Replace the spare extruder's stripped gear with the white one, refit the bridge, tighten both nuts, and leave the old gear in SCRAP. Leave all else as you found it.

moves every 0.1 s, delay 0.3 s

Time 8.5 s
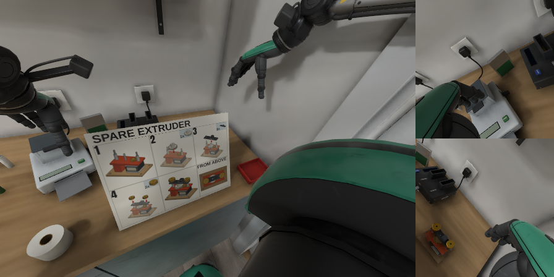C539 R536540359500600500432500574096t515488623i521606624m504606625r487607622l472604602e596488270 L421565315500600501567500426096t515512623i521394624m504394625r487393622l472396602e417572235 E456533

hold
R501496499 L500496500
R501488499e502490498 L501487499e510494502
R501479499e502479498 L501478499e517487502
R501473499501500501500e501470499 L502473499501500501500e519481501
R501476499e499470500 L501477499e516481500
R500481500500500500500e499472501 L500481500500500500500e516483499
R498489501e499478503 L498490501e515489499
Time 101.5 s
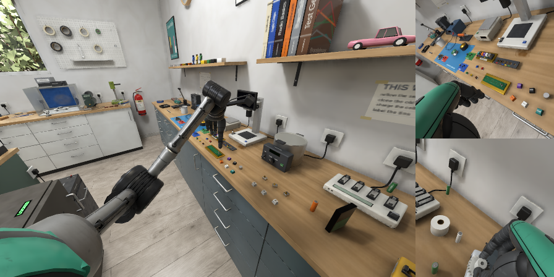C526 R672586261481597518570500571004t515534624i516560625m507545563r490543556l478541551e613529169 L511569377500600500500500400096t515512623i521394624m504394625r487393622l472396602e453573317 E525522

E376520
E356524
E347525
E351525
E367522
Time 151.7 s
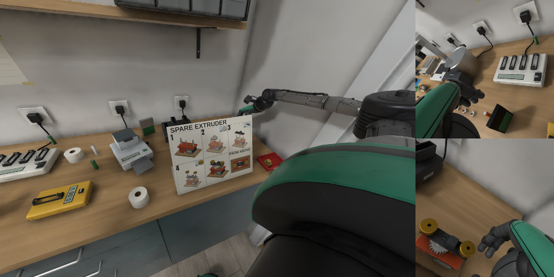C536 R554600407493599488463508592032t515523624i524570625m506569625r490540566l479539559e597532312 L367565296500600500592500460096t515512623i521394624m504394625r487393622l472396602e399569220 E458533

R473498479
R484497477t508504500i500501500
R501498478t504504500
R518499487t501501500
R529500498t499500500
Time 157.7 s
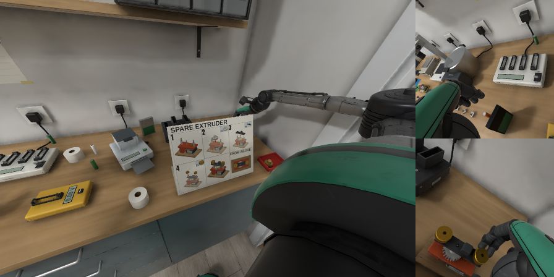C536 R549600401492599489463507593035t515523624i524575626m506571625r490540566l479539559e599530309 L367565296500600500592500460096t515512623i521394624m504394625r487393622l472396602e400569218 E458533

R481502523i501504501m500512505
R471503505i502514504m500512505
R469500489i502516504m500507502
R472498480i501510502
R482498476t508503500
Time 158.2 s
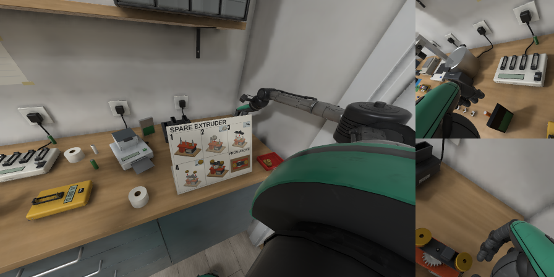C536 R550601409493599488463509592023t515523624i522558622m506566624r490540566l479539559e594540315 L367565296500600500592500460096t515512623i521394624m504394625r487393622l472396602e399569219 E458533

R497498477t506505500
R515499485t501501500
R527500495
R534500504t499500500i500498500
R538501509m498492498
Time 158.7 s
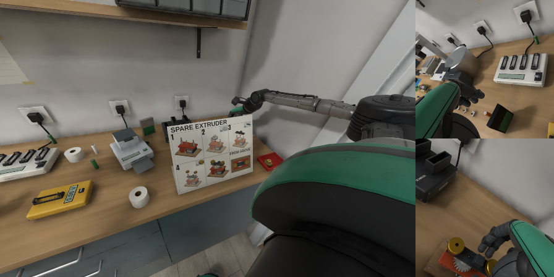C536 R543600400494599489463508593033t516523624i523571625m506571625r490540566l479539559e597535313 L367565296500600500592500460096t515512623i521394624m504394625r487393622l472396602e400569220 E458533

R523501520i499492500m498489498
R502502532i498487499m500497499
R481502524i499495499
R472502504i500501500m501502501
R470499488m500501501
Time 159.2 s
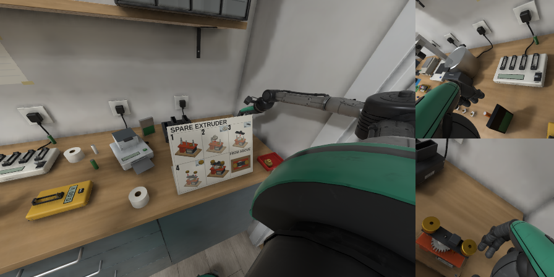C536 R553600408493599488463508592032t515523624i524570626m506569625r490540566l479539559e596536314 L367565296500600501592501460096t515512623i521394624m504394625r487393622l472396602e399569220 E458533

R473498480
R482498476t508503500
R497498477t506505500
R515499485t501502500
R527500496t499501500
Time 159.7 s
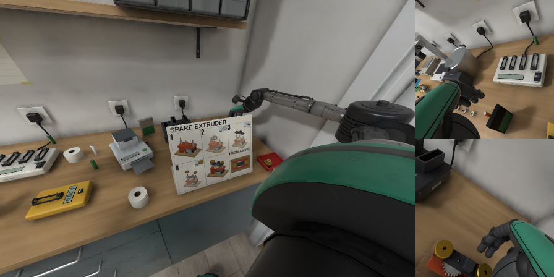C536 R542600404493599488463508592035t513521625i524571626m506571626r490540566l479539559e595539315 L367565296500600500592500460096t515512623i521394624m504394625r487393622l472396602e399569220 E458533

R535501505t499500500
R538501509i499495499m498492498
R523502520m499489497
R502502532i497487498m500497499
R481502524i499496499m500501500
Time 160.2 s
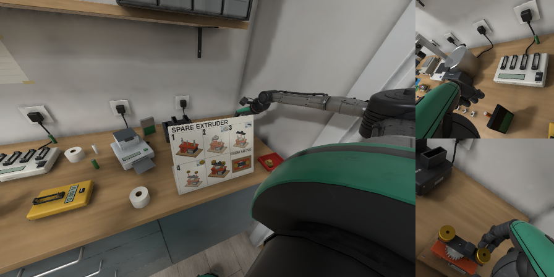C536 R551600401493599489463508592039t515523624i526580626m507575627r490540566l479539559e599530310 L367565296500600500592500460096t515512623i521394624m504394625r487393622l472396602e400569219 E458533

R471502504i500501500
R469500487
R473498480t501500500
R482498477t508503500
R498498478t506505500
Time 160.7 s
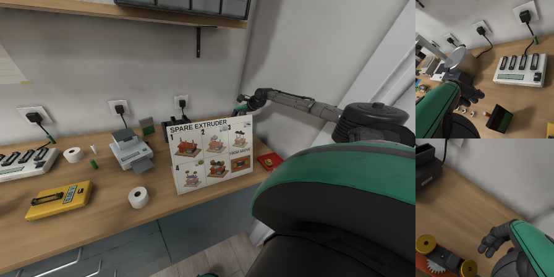C536 R548601408494599488463509592033t510522624i523570625m506571625r490540566l479539559e594540315 L367565296500600500592500460096t515512623i521394624m504394625r487393622l472396602e400569219 E458533

R515499485t501501500
R527500495
R534500504i500498500
R538501509i500495500m499492499
R523501521m499489498
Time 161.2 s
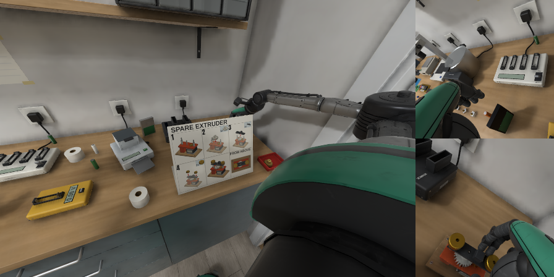C536 R545600399493599489463508592036t516523624i524574626m507575626r490540566l479539559e598532311 L367565296500600500592500460096t515512623i521394624m504394625r487393622l472396602e400569219 E458533

R503502533i497486499m500496499
R481502524i499495499m500500499
R472502504i500500499m500501500
R469499487i500502500
R472498480
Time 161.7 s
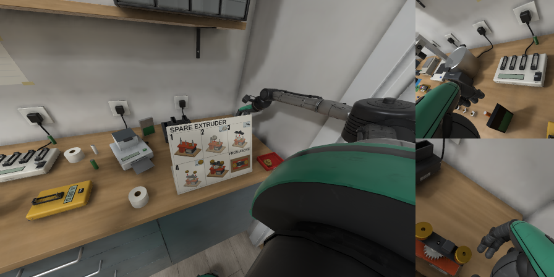C536 R553601409493599488463508592031t515523624i524569626m506569625r490540566l479539559e595537314 L367565296500600501592501460096t515512623i521394624m504394625r487393622l472396602e399569220 E458533

R482498476
R498498477t506505499
R515499485t501502500e512482485
R527500496e508490490
R535500505e504494495
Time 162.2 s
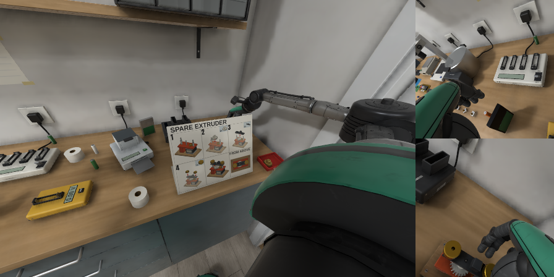C536 R542600402494599489463508593033t515522625i523570625m506570625r490540566l479539559e596537314 L367565296500600500592500460096t515512623i521394624m504394625r487393622l472396602e400569220 E458533

R540501510t499499500
R524502521i499494499m499489498
R504502533i497487498m500496499
R481502524i499495499m500499500
R471501503i499500500m500501500
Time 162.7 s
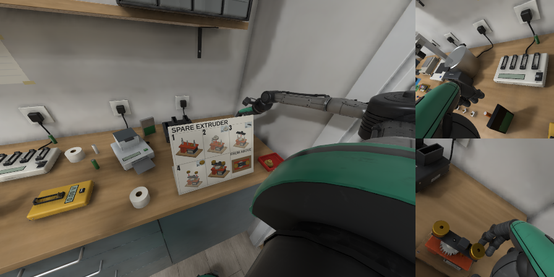C536 R554600402493599489463508592037t515523624i525578626m506572625r490540566l479539559e599532310 L367565296500600500592500460096t515512623i521394624m504394625r487393622l472396602e400569219 E458533

R469499487i500502501
R473498480m500501500
R481498477t508503500
R498498477t506505500
R515499485t501502500
